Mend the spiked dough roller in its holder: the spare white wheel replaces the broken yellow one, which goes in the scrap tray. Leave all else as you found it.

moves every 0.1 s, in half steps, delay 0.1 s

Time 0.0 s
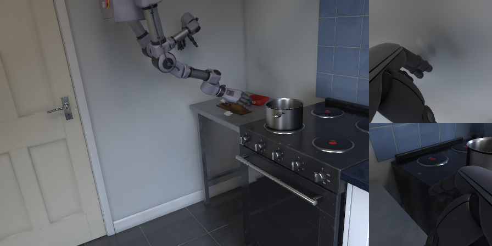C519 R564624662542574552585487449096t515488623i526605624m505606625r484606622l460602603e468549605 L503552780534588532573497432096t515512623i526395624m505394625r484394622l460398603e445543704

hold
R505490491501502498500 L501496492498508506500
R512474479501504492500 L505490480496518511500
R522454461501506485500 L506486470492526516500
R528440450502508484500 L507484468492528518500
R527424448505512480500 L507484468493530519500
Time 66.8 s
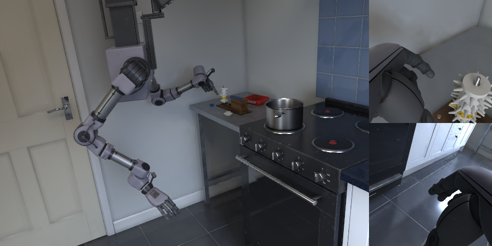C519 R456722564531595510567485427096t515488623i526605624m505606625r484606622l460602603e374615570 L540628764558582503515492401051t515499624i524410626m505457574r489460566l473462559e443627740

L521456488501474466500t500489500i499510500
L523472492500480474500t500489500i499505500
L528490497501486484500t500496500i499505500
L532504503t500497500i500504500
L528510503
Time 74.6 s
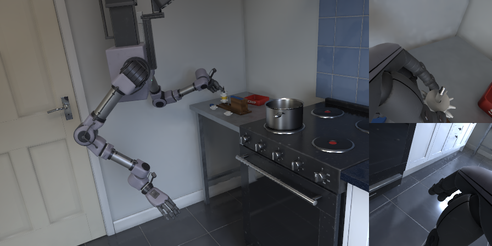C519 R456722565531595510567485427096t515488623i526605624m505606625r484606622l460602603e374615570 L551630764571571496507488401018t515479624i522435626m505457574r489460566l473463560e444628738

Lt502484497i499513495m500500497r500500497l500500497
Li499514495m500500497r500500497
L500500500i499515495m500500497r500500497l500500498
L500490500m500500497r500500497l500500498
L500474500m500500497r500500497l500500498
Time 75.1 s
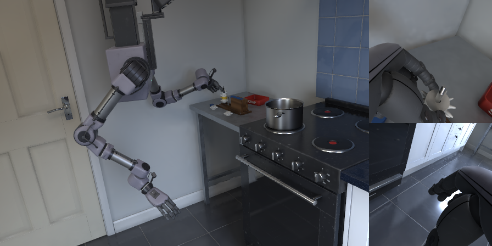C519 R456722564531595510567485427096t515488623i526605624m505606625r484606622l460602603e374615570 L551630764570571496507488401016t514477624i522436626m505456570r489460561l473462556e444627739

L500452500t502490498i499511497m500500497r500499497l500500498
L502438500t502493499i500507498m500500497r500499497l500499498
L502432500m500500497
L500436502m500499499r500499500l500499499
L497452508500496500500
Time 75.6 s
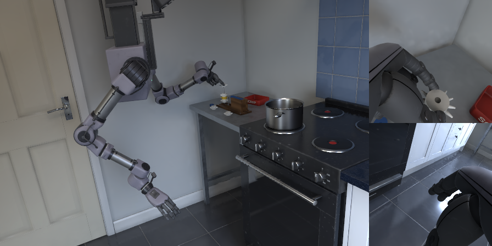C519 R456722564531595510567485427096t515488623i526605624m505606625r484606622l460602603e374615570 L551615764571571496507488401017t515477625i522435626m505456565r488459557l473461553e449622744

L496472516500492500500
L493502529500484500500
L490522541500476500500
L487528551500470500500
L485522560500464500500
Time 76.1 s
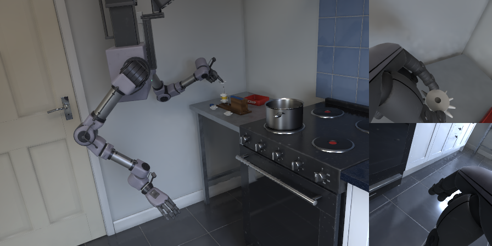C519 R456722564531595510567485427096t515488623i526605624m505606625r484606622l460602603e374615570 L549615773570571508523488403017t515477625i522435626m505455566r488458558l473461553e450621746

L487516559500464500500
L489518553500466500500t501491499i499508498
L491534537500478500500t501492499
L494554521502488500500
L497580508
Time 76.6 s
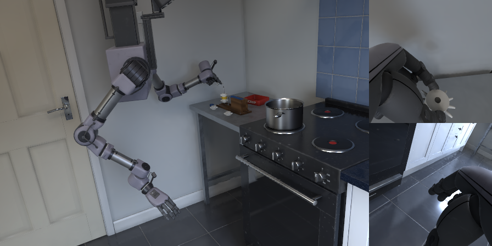C519 R456722565531595510567485427096t515488623i526605624m505606625r484606622l460602603e374615570 L546623785567571524545488411017t514477625i522435626m505455566r488458558l473461553e452622744

L498598502
L500602500
L500594500500500500500t502491498i499509497
L500578498t502490498i499511497m500500499r500500499l500499499
L498560498t502488497i499512496m500500498
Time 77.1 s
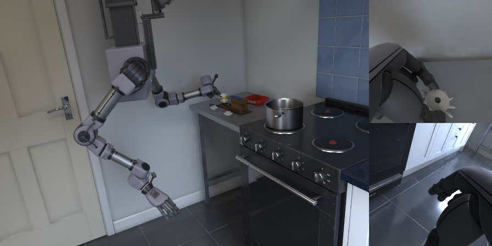C519 R456722564531595509567485427096t515488623i526605624m505606625r484606622l460602603e374615570 L546647785566571525545488412017t514477625i522435626m505455565r488458558l473461553e448629735

L498542500t502493498i499508498
L500526500m500501500
Lm500500501r500500501l500500501
L502502500t502492499m500500502
hold
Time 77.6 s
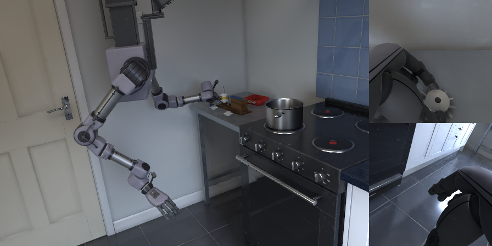C519 R456722564531595510567485427096t515488623i526605624m505606625r484606622l460602603e374615570 L546653785566571525545488412017t515477624i522436626m505456565r488458558l472460553e447630733

hold
Lt501494499i500506499
Lt500498500i500502500
Lt500501500i500499500
hold
Lt500501500
L500498500t500501500i500499500
L498482498t500503500i500497500
L494464497t500506500i501491500m500501502r500501502l500501502
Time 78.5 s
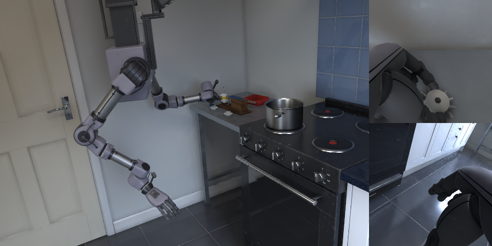C519 R456722564531595510567485427096t515488623i526605624m505606625r484606622l460602603e374615570 L546652785566571525545488412021t515480625i522433626m505456566r488458558l472460553e447630734

L483458488500504500500t500509500i501488500m500501505r500501505l500501504
L472462475500506500500t500506500m500500506r500501505l500501504
L462464459500508500500t500502500i500496500m500500505r500501505l500501504
L461462451500510498500t500499500m500500503
L475460450500512498500t500498500m500500502
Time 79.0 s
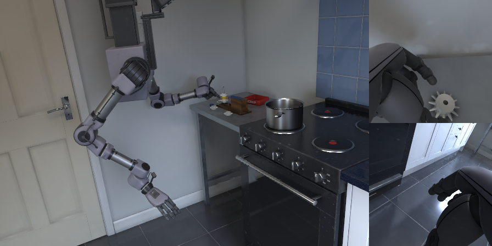C519 R456722564531595510567485427096t515488623i526605624m505606625r484606622l460602603e374615570 L539642777568570521540488409033t515487625i523421626m505457573r489460565l473462559e438628738

L493458450500512500500r500500501
L513456449500512500500i500501499
L528460451500510498500
L535470461500510498500
L537484470500508500500
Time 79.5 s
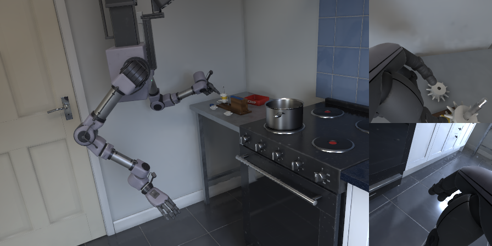C519 R456722564531595509567485427096t515488623i526605624m505606625r484606622l460602603e374615570 L542632765571569514531488406031t515486625i523423625m505456574r489460566l473462559e443632731

L537500485
L534512495
L522512500
hold
L500502502
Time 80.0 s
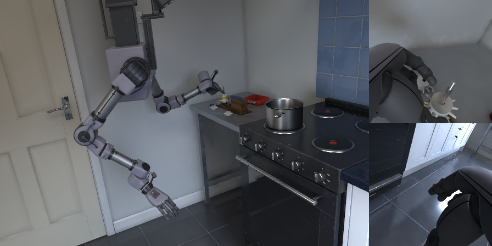C519 R456722564531595510567485427096t515488623i526605624m505606625r484606622l460602603e374615570 L549633763571570513529488405031t515486625i523423625m505456574r489460566l473462559e450634725

hold
Lt500498500i500501500
L504506502500502500500t500495500i499504500
L508512501
L510514503500504500500t500495500i499504500
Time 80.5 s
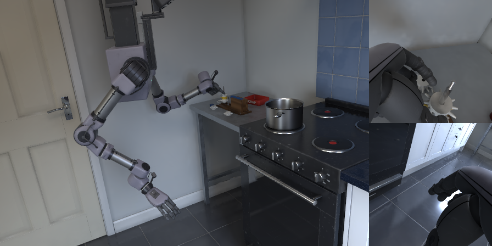C519 R456722564531595510567485427096t515488623i526605624m505606625r484606622l460602603e374615570 L550634763571570513529488405026t515482625i523426625m505456574r489460566l473462559e450634725

L512512501t500496500i499504500
L508508501500502500500t500496500i500504500
Lt500495500i500504500
Lt500495500i500504500
Lt500499500i500504500
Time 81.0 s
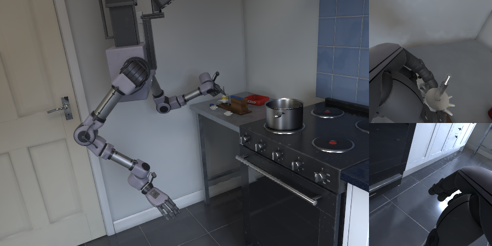C519 R456722564531595510567485427096t515488623i526605624m505606625r484606622l460602603e374615570 L551636763571570511527488404019t515477625i522430626m505456574r489460566l473462559e450634725

Lt500498499i500501500
Lt501493499i500505499r500500499
Lt501487497i499509497m500500497r500500497l500500498
L500498500t501485497i499513497
L500488502i499512497m500500497r500500497l500500498
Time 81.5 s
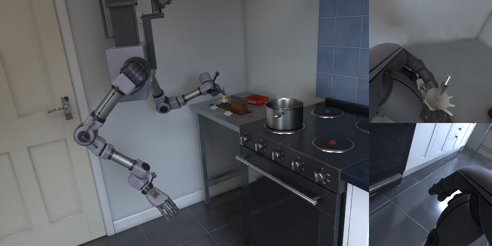C519 R456722564531595510567485427096t515488623i526605624m505606625r484606622l460602603e374615570 L551636763571570511527488404017t515476624i522432625m505456572r489460563l473462557e450634725

L500472502t501490498i499508498m500500497r500500497l500500498
L500452502t502494499i500505499m500500497l500500498
L500436500m500500497r500500497l500500498
L500428500m500500497r500499498l500499498
L500428500
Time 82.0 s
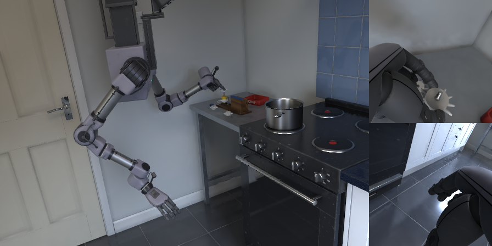C519 R456722564531595510567485427096t515488623i526605624m505606625r484606622l460602603e374615570 L551623763571570511527488404017t515476624i522431626m505456567r489459559l473462554e455631728

L500434498
L497444494500502500500
L492468483500504500500
L487492469500508500500
L479520452500512500500
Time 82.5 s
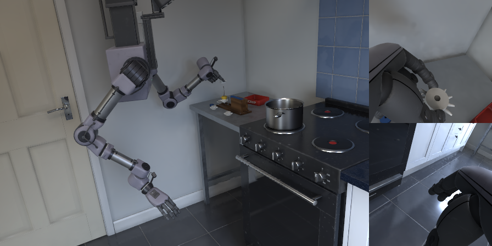C519 R456722565531595510567485427096t515488623i526605624m505606625r484606622l460602603e374615570 L550612760571570509524488404017t515476624i522431626m505456566r488459559l473461554e460629729

L472540438500514500500
L472564438500518500500
L475582442500522500500
L475596448500522500500t501493499r500499500
L478598454500522500500t501494499
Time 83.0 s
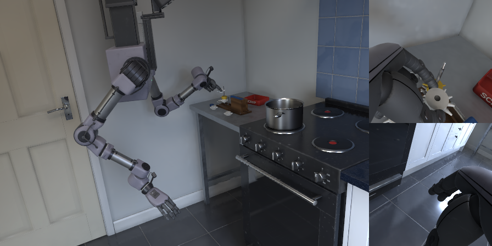C519 R456722564531595509567485427096t515488623i526605624m505606625r484606622l460602603e374615570 L543629744572570498508488401017t515476625i522431626m505456566r488459559l473461554e443638715

L482596457498522500500
L485588465500520498500i499506498
L488574477500512498500t501492498i499508498m500499499r500500499l500499499
L493562489t501490498i499509498m500499498r500500498l500499498
L500542496t502492498i500508498
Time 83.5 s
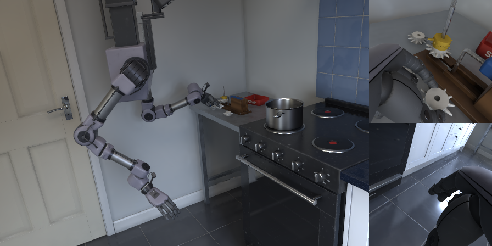C519 R455722564531595509567485427096t515488623i526605624m505606625r484606622l460602603e374615570 L539650736571569488495488401017t514475624i522431625m505455565r488458558l472460553e427641707

L502526500t502494499i499506499
L500512500m500500501r500500501
Ll500500501
L500500500
hold
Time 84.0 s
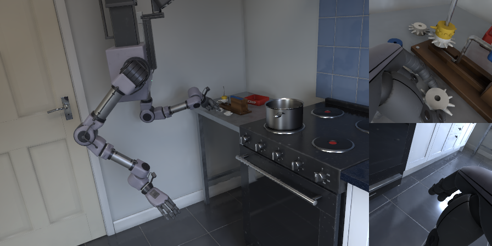C519 R456722564531595510567485427096t515488623i526605624m505606625r484606622l460602603e374615570 L540654736571569488495488401018t515476624i522431626m505455565r488458558l472460553e426641706

Lt501495499i500504499
Lt500498500i500501500
Lt500501500i500499500
hold
Lt500501500i500499500
Lt500501500i500499500
L500498500t500503500i500497500
L500482502t500507500i500493500m500501503r500501502l500501502
L501462506t500507500i500493500m500501505r500501505l500501504
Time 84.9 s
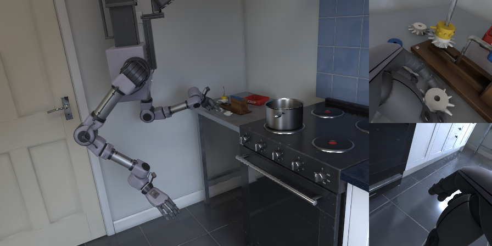C519 R456722564531595510567485427096t515488623i526605624m505606625r484606622l460602603e374615570 L540652736571569488495488401024t515480625i523426626m505456566r488458559l472461553e426641707

L504452520500496504500m500500506r500501505l500501504
L509452537501492508500m500500505r500501505l500501504
L515450557501488512500m500500504
L517446571501486516500l500501502
L517452579501484516500r500500501
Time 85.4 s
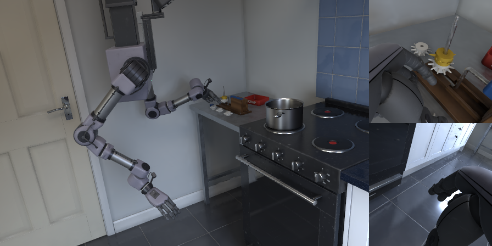C519 R456722564531595510567485427096t515488623i526605624m505606625r484606622l460602603e374615569 L542640748566575494503489401031t515485625i523422626m505456574r489460565l473462559e437637721

L517464577501486514500
L518480565501488512500
L521492550501490510500
L525508532501494506500
L528518516
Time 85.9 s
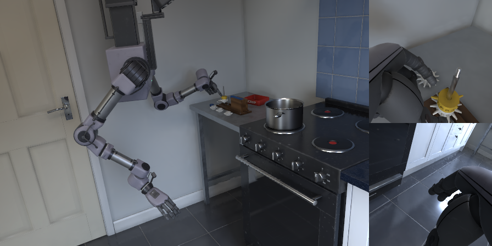C519 R456722564531595510567485427096t515488623i526605624m505606625r484606622l460602603e374615570 L547635763559581500514490401031t515485625i523422626m505456574r489460566l473463559e448630733

L518516504
hold
hold
hold
L504506502500504500500t501496500i500504500
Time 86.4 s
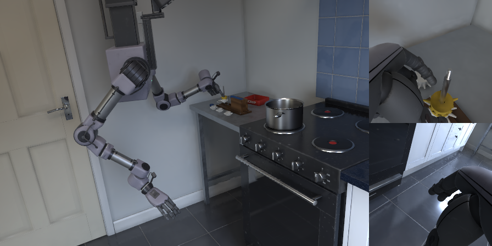C519 R456722564531595510567485427096t515488623i526605624m505606625r484606622l460602603e374615570 L549637764559581500514490401031t515485625i523422626m505456574r489460566l473463559e450631731

L508512501500508500500t500495500i499505500
L508514503500510500500t500495500i499506500
L508514501500510500500t500495500i499506500
L506508501t500496500i499506500
Lt500496500i499506500
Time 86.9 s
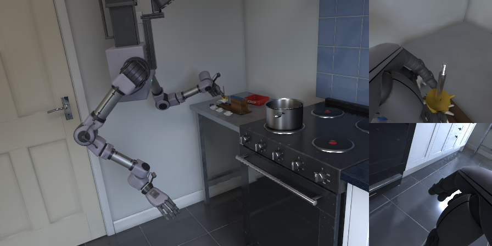C519 R456722564531595510567485427096t515488623i526605624m505606625r484606622l460602603e374615570 L551640764559581496507490401020t515478625i522431626m505456574r489460566l473463559e449630733

L500500500t500495500i499506500
Lt501496499i500505499
Lt501492498i499509497m500500498r500500498l500500498
Lt502487497i499513496m500500497r500500497
Lt502486497m500500497r500500497l500500497
L500498500t502485497i499514496m500500497r500500497
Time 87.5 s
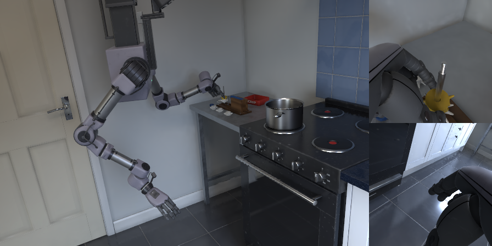C519 R456722564531595510567485427096t515488623i526605624m505606625r484606622l460602603e374615570 L551640764559581496507490401017t514477624i522433626m505456572r489460563l473463558e449630733

L500486500t502486497m500500497r500500497l500500498
L500470500m500500497r500500497l500500498
L502452500
L502438500m500500497r500499497l500499498
L500428500
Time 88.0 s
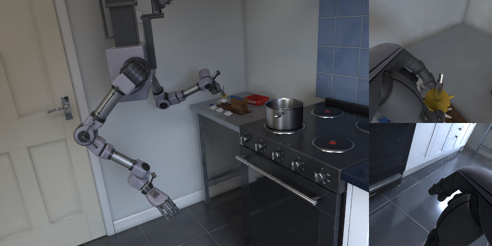C519 R456722564531595510567485427096t515488623i526605624m505606625r484606622l460602603e374615570 L551633764559581496507490401017t514476624i522433626m505456568r489460559l473463554e451628735

L500426500m500500497r500499498l500499498
L500426502
L502430500m500499498r500499499l500499498
L508442499500502500500
L516458499
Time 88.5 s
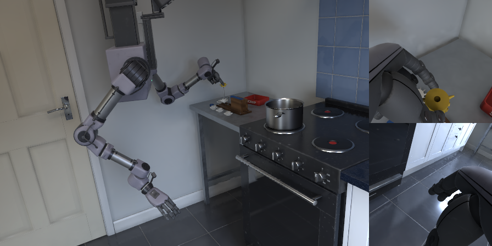C519 R456722564531595510567485427096t515488623i526605624m505606625r484606622l460602603e374615570 L551615764559581496507490401017t514476624i522433626m505455564r488458557l472461552e460622740

L532486497500508500500
L550512495500514500500
L570532496500520500500
L588542494500522500500
L598548493500524500500
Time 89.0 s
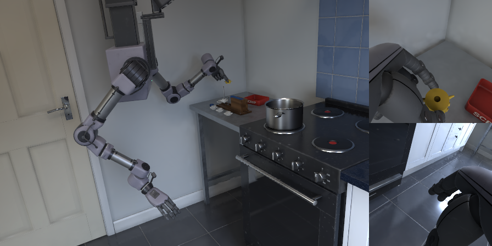C519 R456722564531595510567485427096t515488623i526605624m505606625r484606622l460602603e374615570 L564615763557581489495490401017t514476624i522433626m505455563r488458556l472461551e470622733

L600550493502524498500
L600552493502524498500
L600552493500524498500
L600550493500524498500
L602550495502524498500
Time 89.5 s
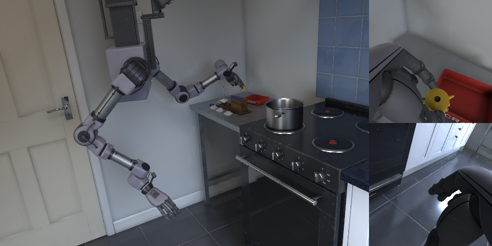C519 R456722564531595510567485427096t515488623i526605624m505606625r484606622l460602603e374615570 L590628760554581476474489404017t514476624i522433626m505455563r488458556l472461551e486617723

L598550493502524500500
L590550494500524500500
L566550496500516498500
L544556498500510498500
L520560498t504486497m500500499r500499499l500499500
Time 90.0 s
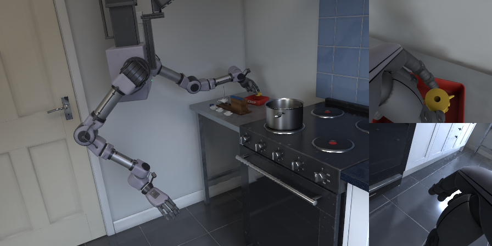C519 R456722565531595510567485427096t515488623i526605624m505606625r484606622l460602603e374615570 L611641759548581466456490411017t514476624i522433626m505455563r488458556l472461551e503601718

L506556499
L500544500
L498528500
L500514500
hold
